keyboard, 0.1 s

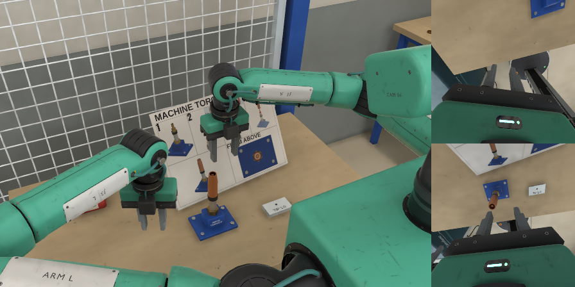R 23 683 829, 0 100 0, 91 0 42, 48. L -135 708 616, 0 100 1, 100 0 -1, 30. Base. Camera 938, 0 62 79, 100 0 0

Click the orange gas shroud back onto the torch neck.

R> d10 r2 w6
